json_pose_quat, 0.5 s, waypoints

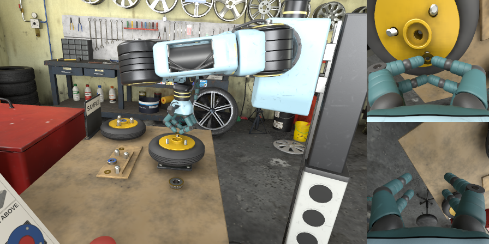R 445 -166 171, 0 0 -100, 3 100 0, 58, tips 18 -37 131, 19 37 131, -19 37 131, -19 -37 131. L 366 53 89, 1 0 -100, 100 1 1, 10, tips 19 12 109, 19 -13 109, -19 -6 108, -19 7 108. Base. Camera -8 779 426, 42 -84 -34, -89 -46 5
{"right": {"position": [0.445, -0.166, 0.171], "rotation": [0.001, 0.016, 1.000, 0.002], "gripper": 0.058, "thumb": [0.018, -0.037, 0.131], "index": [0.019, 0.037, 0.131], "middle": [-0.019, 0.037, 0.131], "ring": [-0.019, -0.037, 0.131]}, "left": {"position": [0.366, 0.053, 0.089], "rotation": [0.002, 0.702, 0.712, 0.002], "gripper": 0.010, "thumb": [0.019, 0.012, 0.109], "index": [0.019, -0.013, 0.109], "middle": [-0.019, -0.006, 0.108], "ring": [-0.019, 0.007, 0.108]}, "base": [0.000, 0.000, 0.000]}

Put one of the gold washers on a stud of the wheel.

{"right": {"position": [0.445, -0.167, 0.171], "thumb": [0.019, -0.038, 0.131], "index": [0.019, 0.038, 0.131], "middle": [-0.019, 0.038, 0.131], "ring": [-0.019, -0.038, 0.131]}, "left": {"position": [0.366, 0.054, 0.073], "rotation": [0.003, 0.702, 0.713, 0.003], "gripper": 0.000, "thumb": [0.019, 0.010, 0.108], "index": [0.019, -0.009, 0.106], "middle": [-0.019, -0.005, 0.106], "ring": [-0.019, 0.005, 0.106]}}
